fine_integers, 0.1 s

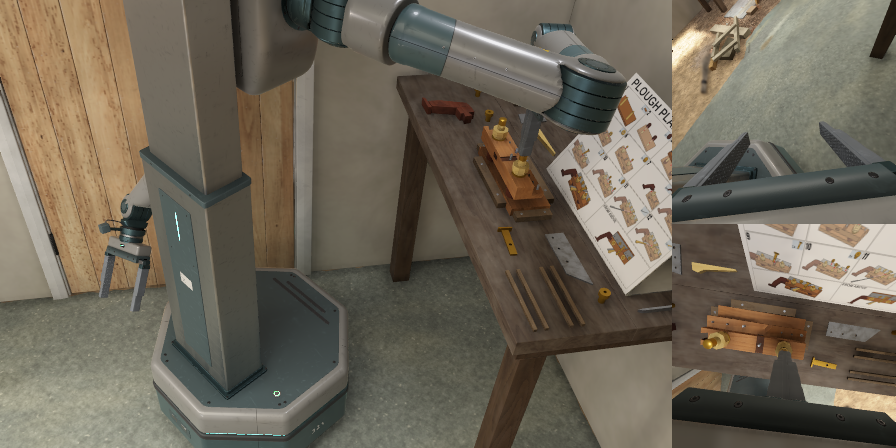R 436 -459 951, 1 -1 -100, -57 -82 0, 0. L -256 252 391, -56 -31 -77, -17 95 -26, 128. Base. Camera -752 -1030 1845, 53 51 -67, 71 -70 3
43576,-45908,95116,29960,-9363,145,0,-25620,25183,39112,1125,-24935,3992,12800,0,0,0

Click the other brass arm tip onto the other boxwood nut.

43501,-45895,93663,29957,-9345,64,0,-25644,25148,39140,1123,-24917,3990,12800,-13,0,1
